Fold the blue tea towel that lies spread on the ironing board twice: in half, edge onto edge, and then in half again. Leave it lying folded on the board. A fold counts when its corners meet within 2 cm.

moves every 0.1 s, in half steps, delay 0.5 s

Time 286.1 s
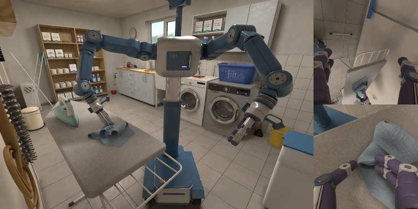C520 R433587436553585501529483406032t500475646i512524647m488524647e404477496 L566565358443579480456450425126t500575645i512426647m488426647e596475444

R501488527t500485506m500510504
hold
R495488521502500501500t500494502m500504501
Rt500499500
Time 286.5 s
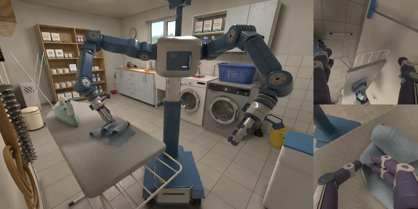C520 R436584439554584503519491402006t500490641i512513643m488513644e402479502 L565565358443579480456450425126t500575645i512426647m488426647e596475444

hold
hold
R493474522499488504500t500497500i500504500m500503500
R493462522495476507500
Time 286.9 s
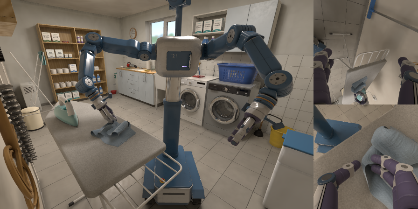C520 R437584440554584503516493402024t500478645i512520646m488520647e401480503 L566565358443579480456450425126t500575645i512426647m488426647e596475444

R494464523494472508500m500503500
R494476523493472507500
R494484523492470509500
R494488523492470509500
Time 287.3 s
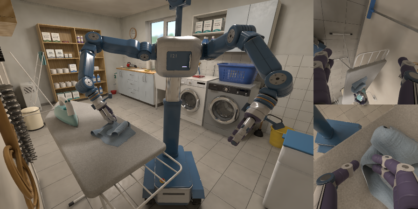C520 R437584440554584503516493402025t500478645i512520646m488521647e402479502 L566565358443579480456450425126t500575645i512426647m488426647e596475444

R494490523493470507500
R494490523491470506500
R495490521491472506500
R495490521491472506500
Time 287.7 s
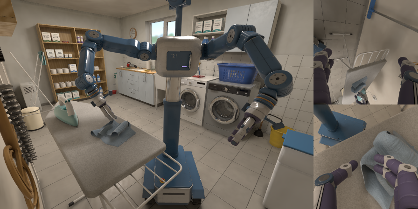C520 R436580440548587509535490407031t500475645i512524646m488524647e403476501 L566565358443579480456450425126t500575645i512426647m488426647e596475444

R495494521491472506500
R495496521489472505500
R494500523488472504500
R494504523486472503500
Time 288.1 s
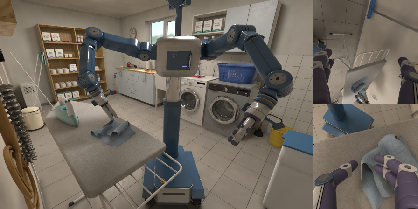C520 R436580440541590512555486418032t500475645i512524646m488524647e404473498 L566565358443579480456450425126t500575645i512426647m488426647e596475444

R493514524487476498500
R491520523486482495500
R493522522489490495500
R494518520493496495500
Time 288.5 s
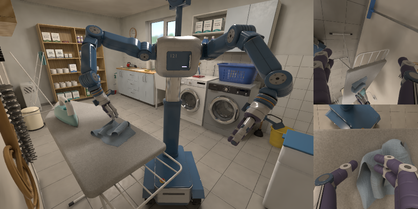C520 R436581441535593513571483432032t500475645i512524646m488524647e405472498 L566565358443579480456450425126t500575645i512426647m488426647e596475444

R494516520495500497500
R495512518495500497500
hold
R496494519
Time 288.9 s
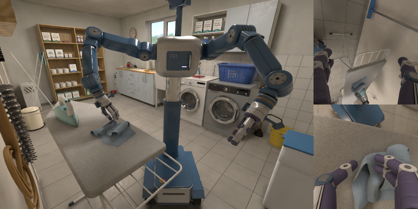C520 R435586441535593509581475446032t500475645i512524646m488524647e404475498 L566565358443579480456450425126t500575645i512426647m488426647e596475444

hold
hold
hold
hold
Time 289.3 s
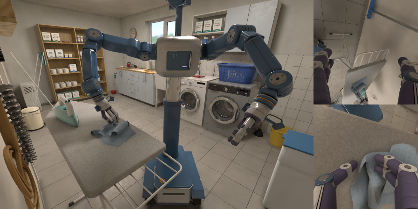C520 R435591441537593506580471448032t500475645i512524646m488524647e404476496 L566565358443579480456450425126t500575645i512426647m488426647e596475444

R495488521t500505500i500496500m500495500
R496488524
Rt500505500i500496500m500495500
Rt500505500i500496500m500495500
Rt500505500i500496500m500495500
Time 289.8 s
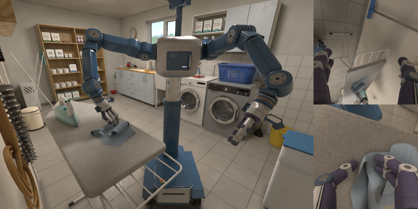C520 R435591441537593505580471448032t500475645i512524646m488524647e404476496 L566565358443579480456450425126t500575645i512426647m488426647e596475444

Rt500505500i500496500m500495500
Rt500505500i500496500m500495500
Rt500505500i500496500m500494500
Rt500505500i500496500m500494500
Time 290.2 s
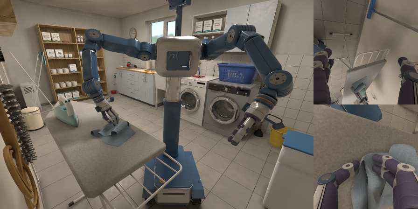C520 R435591441538593505580471447021t500481645i512520646m488519647e404476497 L566565358443579480456450425126t500575645i512426647m488426647e596475444

Rt500505500i500496500m500494500
Rt500505500i500496501m500494500
Rt500506499i500496500m500494499
Rt500507499i500495500m500493499
